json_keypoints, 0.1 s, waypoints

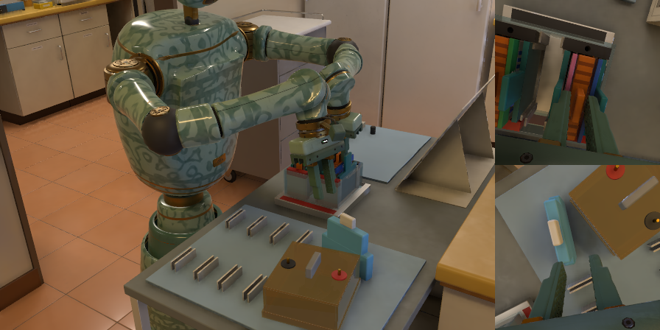R 599 -209 190, 23 -7 -97, -28 -96 1, 27. L 505 62 141, 0 17 -98, 100 -1 0, 17. Base. Camera 1043 -1094 725, -53 73 -43, 82 57 -5
{"right": {"points": [571.3, -199.8, 306.1, 605.7, -186.2, 189.6, 592.4, -231.3, 189.9]}, "left": {"points": [504.7, 41.5, 258.9, 523.4, 62.1, 140.7, 486.6, 62.5, 140.7]}, "base": [0.0, 0.0, 0.000]}

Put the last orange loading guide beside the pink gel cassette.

{"right": {"points": [570.9, -200.2, 306.6, 605.2, -185.9, 190.1, 592.4, -231.1, 190.3]}, "left": {"points": [504.6, 41.6, 259.4, 521.6, 62.2, 141.2, 488.7, 62.2, 141.1]}, "base": [0.2, 0.2, 0.000]}
